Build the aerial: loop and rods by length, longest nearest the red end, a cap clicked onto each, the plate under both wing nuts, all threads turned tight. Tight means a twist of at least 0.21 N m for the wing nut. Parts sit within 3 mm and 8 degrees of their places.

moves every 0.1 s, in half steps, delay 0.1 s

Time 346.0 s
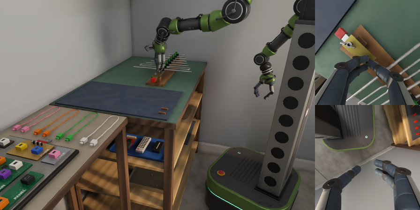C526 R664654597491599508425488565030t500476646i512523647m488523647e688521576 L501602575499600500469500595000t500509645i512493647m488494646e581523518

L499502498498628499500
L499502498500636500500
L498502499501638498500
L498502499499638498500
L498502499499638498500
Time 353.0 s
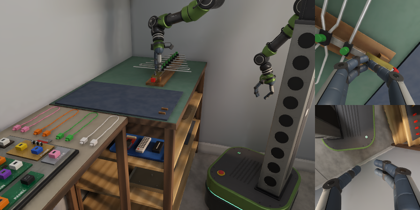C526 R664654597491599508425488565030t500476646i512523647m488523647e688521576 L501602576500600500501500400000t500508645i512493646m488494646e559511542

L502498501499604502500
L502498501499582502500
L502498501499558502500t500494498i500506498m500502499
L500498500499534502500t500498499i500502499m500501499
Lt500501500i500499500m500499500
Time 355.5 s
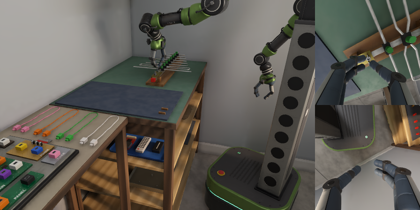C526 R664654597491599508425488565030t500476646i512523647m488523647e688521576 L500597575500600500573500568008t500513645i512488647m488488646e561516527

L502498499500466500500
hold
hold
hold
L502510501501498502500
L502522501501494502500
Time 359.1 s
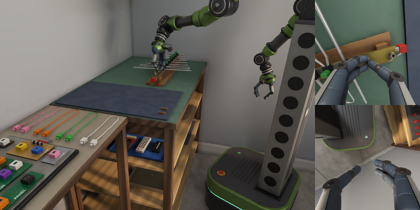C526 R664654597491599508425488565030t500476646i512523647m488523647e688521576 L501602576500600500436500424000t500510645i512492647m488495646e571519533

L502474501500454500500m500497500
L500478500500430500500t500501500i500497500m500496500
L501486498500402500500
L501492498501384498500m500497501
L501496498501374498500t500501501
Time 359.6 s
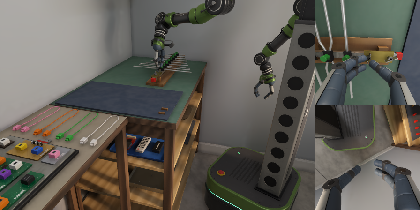C526 R664654597491599508425488565030t500476646i512523647m488523647e688521576 L501598576499600500471500404006t500512645i512489647m488490646e567516537

L499498498501372498500
L499498496500372500500
L499496496500372500500
L501496496501372498500
L499496496502370499500
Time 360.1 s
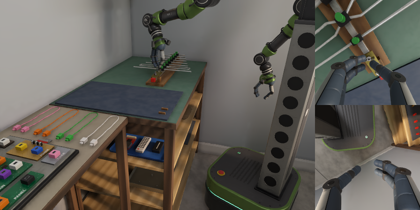C526 R664654597491599508425488565030t500476646i512523647m488523647e688521576 L500598576499600500565501424008t500513646i512488647m488489647e554509542

L501498496502370499500
L501500496501370498500
L503498497501370498500
L503498497502372499500
L505498497502382499500
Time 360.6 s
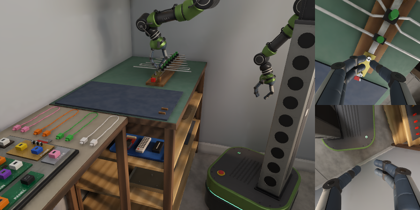C526 R664654597491599508425488565030t500476646i512523647m488523647e688521576 L500598576499600500599501515008t500513646i512488647m488489647e554511534

L505498497502394499500
L505498497502418501500
L502498499502440501500
L502500499500466500500
hold
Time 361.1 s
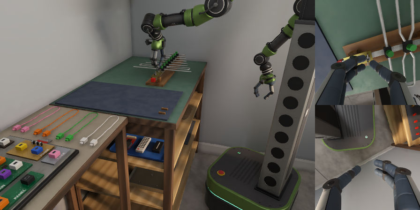C526 R664654597491599508425488565030t500476646i512523647m488523647e688521576 L500597575500600500562500579008t500513646i512488647m488489647e564518525

hold
hold
L501508498501496502500
L501518498501492502500
L502522499500492500500
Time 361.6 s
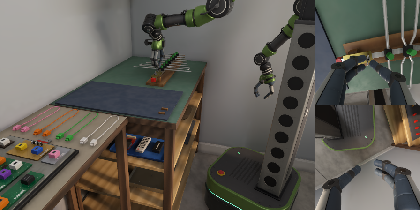C526 R664654597491599508425488565030t500476646i512523647m488523647e688521576 L500598575500600500556500583008t500513646i512488647m488489647e566519525

L502520501t500495500i500504500m500504500
L502512501t500494500i500505500m500505500
Lt500494500i500505500m500505500
Lt500499500i500505500m500505500
Lt500496498i500502499m500502499
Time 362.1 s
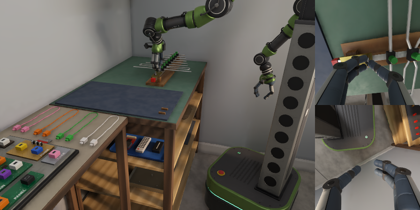C526 R664654597491599508425488565030t500476646i512523647m488523647e688521576 L500602576500600500553500585000t500509646i512492647m488492647e565518525

L501500498t500493496i500504497m500505497
L501500498500502500500t500491496i500505497m500505497
L501498498500514500500
L501498498499532502500i500505498m500506498
L500498500499558502500i500506498
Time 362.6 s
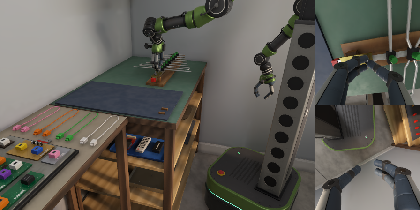C526 R664654597491599508425488565030t500476646i512523647m488523647e688521576 L500602575500600500555500583000t500508645i512493646m488493646e564518525

L500498500500582500500
L500498500500604500500
L500500500498618499500
L500500500498624499500
L502500501498628499500
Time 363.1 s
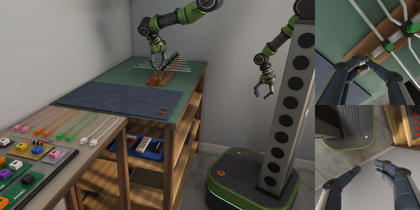C526 R664654597491599508425488565030t500476646i512523647m488523647e688521576 L500602576499600501594501533000t500508645i512492647m488495646e554512532

L502500501498628499500
L502500501498628501500
L500500500498628501500
L500500500498628501500
L500500500498628501500
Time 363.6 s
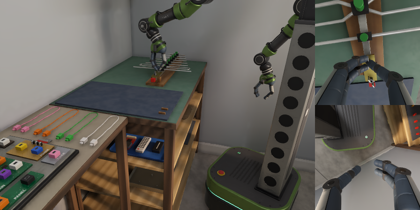C526 R664654597491599508425488565030t500476646i512523647m488523647e688521576 L500602576499600501580501440000t500508645i512492647m488495646e549506542

L502500501498628501500
L502500501499630502500t500491496i500507496m500503498
L502500501499628502500
L502500501499620502500
L502500501499606504500
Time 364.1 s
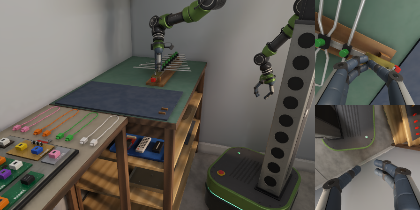C526 R664654597491599508425488565030t500476646i512523647m488523647e688521576 L501602576500600501493501400000t500508645i512493646m488495646e562513540

L500500500499584504500
L500498500499560502500t500494497i500506498m500503499
L499498502499536502500t500498499i500502499m500501499
Lt500501500i500499500m500499500
L502488501501496502500t500502500i500498500m500498500
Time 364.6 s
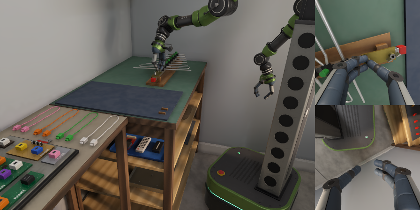C526 R664654597491599508425488565030t500476646i512523647m488523647e688521576 L501602576500600500437500422000t500508645i512492646m488495646e571518534

L500476500502478501500t500503500i500497500m500496500
L500474500502452501500
L500478500502428501500t500502500i500499500m500496500
L501486498501402498500i500499500m500497501
L501492498501384498500t500501500
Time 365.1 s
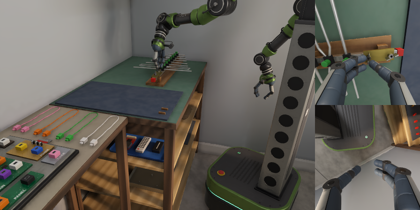C526 R664654597491599508425488565030t500476646i512523647m488523647e688521576 L501598576499600501457500410005t500512645i512489646m488491646e569517535

L501496498501374498500
L501498498501372498500m500499500
L499496496501370498500
L499496496501370498500
L499496496501370498500
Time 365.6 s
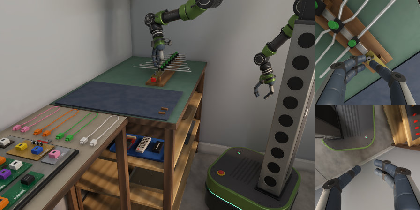C526 R664654597491599508425488565030t500476646i512523647m488523647e688521576 L500598576499600501549501413007t500513645i512488646m488488646e556510542

L499498496501370498500
L501498496501370498500
L503500497501370498500
L503498497502370501500
L503498495502372501500
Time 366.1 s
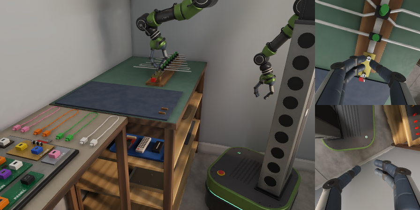C526 R664654597491599508425488565030t500476646i512523647m488523647e688521576 L500598576499600500600501496007t500513645i512488646m488488646e552510536

L503498497502380499500
L505498497502394499500
L504498499502416499500
L504498499502440501500
L502498499502466501500
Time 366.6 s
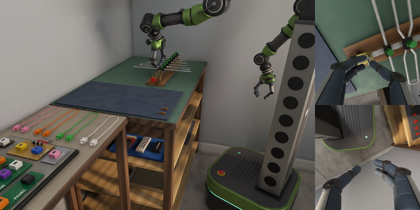C526 R664654597491599508425488565030t500476646i512523647m488523647e688521576 L500597575500600500567500575007t500513645i512488646m488488646e563517526

hold
hold
hold
L502512499498494499500
L502522499498488499500
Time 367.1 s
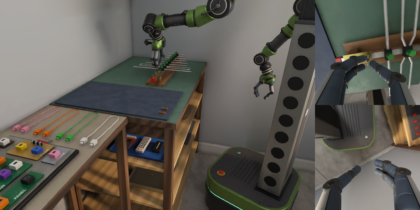C526 R664654597491599508425488565030t500476646i512523647m488523647e688521576 L500597575500600501554500584007t500513645i512488646m488488646e566519524

L502526499
L502520501t500496500i500503500m500504500
L500512500t500495500i500504500m500505500
hold
L501502498i500504500m500505500
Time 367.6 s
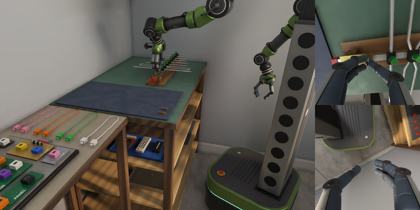C526 R664654597491599508425488565030t500476646i512523647m488523647e688521576 L500602575500600500550500587001t500510645i512491646m488491647e565518525

L501500498499502502500t500501500i500504500
L501500498500514500500t500498499i500499500m500501499
L502500499500532500500t500494498i500501499m500502498
L502500501500558500500t500491497i500504498m500504498
L500500500500582500500t500491496i500506497m500505498
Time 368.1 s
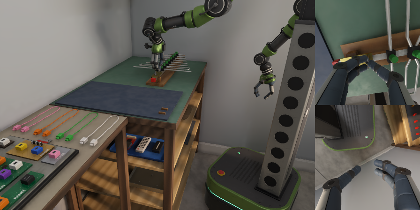C526 R664654597491599508425488565030t500476646i512523647m488523647e688521576 L500602575500600500560500580000t500509645i512492646m488494646e564518526

L500500500498604499500i500507497
L500500500498620499500i500508497
L500500500498626499500
L500500500498630499500i500507497
L500500500498630499500
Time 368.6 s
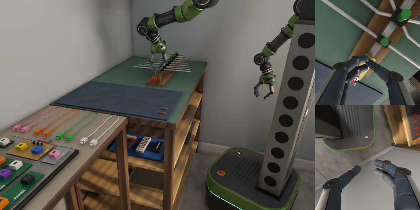C526 R664654597491599508425488565030t500476646i512523647m488523647e688521576 L500602576499600500600501507000t500508645i512492646m488495646e552510535

L500500500498630499500
L502500501498630499500
L502500501498630499500
L502500501498630499500
L500500500500630500500
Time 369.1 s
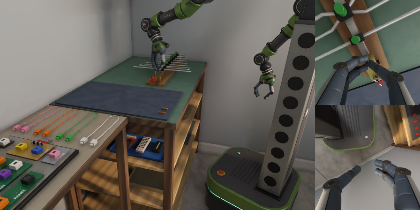C526 R664654597491599508425488565030t500476646i512523647m488523647e688521576 L501602576500600500559500420000t500508645i512492646m488495646e550505544

L502500501499630502500
L502500501499628502500
L502500501499620502500
L500500500499608502500
L500500500499584502500
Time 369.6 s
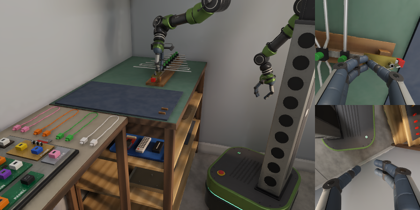C526 R664654597491599508425488565030t500476646i512523647m488523647e688521576 L501602576501600500467500405000t500508645i512492646m488495646e564514539

L500500500499562502500t500494498i500505498m500502499
L500500500501536502500t500498499i500502499m500501499
L500498500t500501500i500499500m500499500
L500488500501496502500t500502500i500498500m500498500
L499478502500478500500t500503500i500497500m500497500
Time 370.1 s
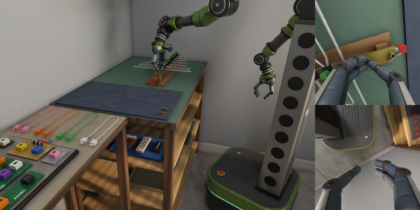C526 R664654597491599508425488565030t500476646i512523647m488523647e688521576 L501602576500600500436500423000t500509645i512491646m488494646e571518533

L499474502500452500500
L500478500500428500500i500499500m500497500
L501486498502402501500t500501500i500499500m500497500
L501492498502384501500m500497500
L501496498500372500500t500501501m500498501
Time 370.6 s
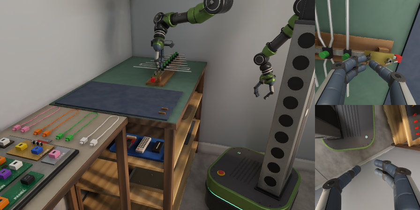C526 R664654597491599508425488565030t500476646i512523647m488523647e688521576 L501598576499600500481500402005t500512645i512489646m488490646e566516537

L499496498499370498500
L499496498501370498500
L499498496500370500500
L502498494500368500500
L499498496500368500500
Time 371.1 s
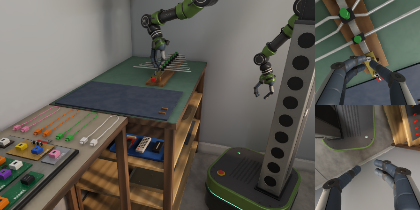C526 R664654597491599508425488565030t500476646i512523647m488523647e688521576 L500598576499600500573501432007t500513646i512488646m488488647e553508542

L501498496502368499500
L501498496502370499500
L503498497502370501500
L503498497502370501500
L505498497502378501500
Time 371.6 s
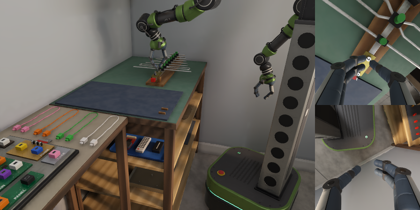C526 R664654597491599508425488565030t500476646i512523647m488523647e688521576 L500598576499600499596501528007t500513646i512488646m488488647e554511533

L505498497502392499500
L503498497502416499500
L502498499502440501500
L502498499500466500500
L502500499
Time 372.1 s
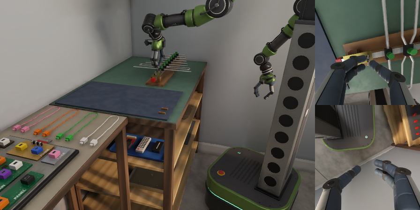C526 R664654597491599508425488565030t500476646i512523647m488523647e688521576 L500598575500600500555500583007t500513646i512488646m488488647e565518525

hold
hold
hold
L502508499501496502500
L502518499501494502500
L502524499
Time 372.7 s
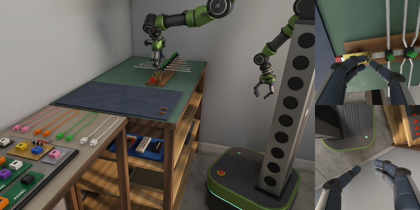C526 R664654597491599508425488565030t500476646i512523647m488523647e688521576 L500598575500600500552500586007t500513646i512488646m488488647e566519524

L502520501t500495499i500503500m500504500
Lt500494499i500504500m500505500
L502504501i500504500m500505500
L501500498t500501500i500504500m500505500
Lt500501500i500504500m500501499
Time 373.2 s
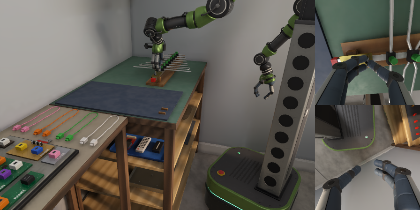C526 R664654597491599508425488565030t500476646i512523647m488523647e688521576 L500602576499600500550500587000t500509645i512491646m488492647e566519525

Lt500497498i500501499m500503498
Lt500492497i500502499m500504498
Lt500490496i500503498m500506498
L502498501500502500500i500504498
L501498498500514500500t500492497
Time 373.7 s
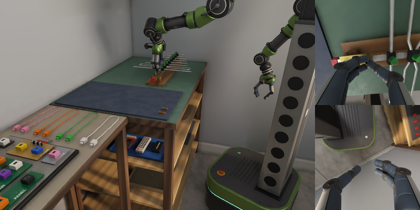C526 R664654597491599508425488565030t500476646i512523647m488523647e688521576 L500602575499600500550500587000t500508645i512493646m488493647e566519525

L501498498500532500500t500493497i500505498m500506497
L500498500500558500500
L500500500500582500500t500495498i500504498m500503498
L500498500500604500500t500494498i500505498m500503499
L500498500498620499500t500493497
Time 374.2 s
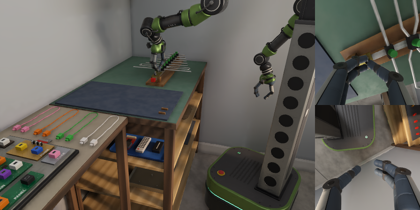C526 R664654597491599508425488565030t500476646i512523647m488523647e688521576 L500602575499600500580501561000t500508645i512492646m488494646e560516528

L499498502498626499500t500492497i500506498
L499500502498628499500
L502500501498630499500
L502500501498630501500i500506497
L502500501498630501500
